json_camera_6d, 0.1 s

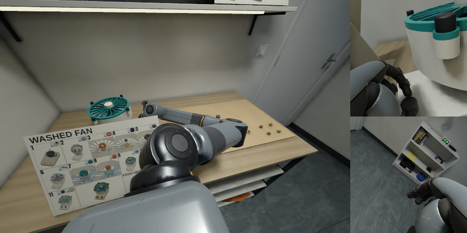R 439 375 -17, 0 77 63, 97 -15 19, 96, tips 17 -13 122, 29 106 123, 6 107 125, -18 107 121. L -255 96 656, -33 54 77, 78 -30 54, 12, tips 17 -26 108, 26 -64 110, 6 -44 67, -13 -42 59. Base. Head 76 40. Camera 546, 0 -77 -64
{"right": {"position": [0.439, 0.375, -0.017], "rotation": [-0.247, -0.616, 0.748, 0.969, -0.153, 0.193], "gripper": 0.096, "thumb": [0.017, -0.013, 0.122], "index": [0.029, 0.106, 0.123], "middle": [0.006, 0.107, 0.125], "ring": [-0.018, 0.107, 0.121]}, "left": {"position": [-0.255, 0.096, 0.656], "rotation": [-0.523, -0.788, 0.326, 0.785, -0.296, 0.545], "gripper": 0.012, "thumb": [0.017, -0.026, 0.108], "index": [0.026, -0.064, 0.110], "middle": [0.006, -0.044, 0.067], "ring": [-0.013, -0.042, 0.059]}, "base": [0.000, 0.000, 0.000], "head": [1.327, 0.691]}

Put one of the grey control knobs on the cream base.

{"right": {"position": [0.438, 0.375, -0.017], "rotation": [-0.246, -0.616, 0.748, 0.969, -0.153, 0.193], "gripper": 0.096, "thumb": [0.017, -0.013, 0.122], "index": [0.029, 0.106, 0.124], "middle": [0.006, 0.107, 0.125], "ring": [-0.018, 0.107, 0.121]}, "left": {"position": [-0.261, 0.099, 0.656], "rotation": [-0.516, -0.795, 0.320, 0.782, -0.285, 0.553], "gripper": 0.000, "thumb": [0.018, -0.029, 0.107], "index": [0.025, -0.060, 0.108], "middle": [0.006, -0.044, 0.067], "ring": [-0.014, -0.042, 0.059]}, "base": [0.000, 0.000, 0.000], "head": [1.327, 0.691]}
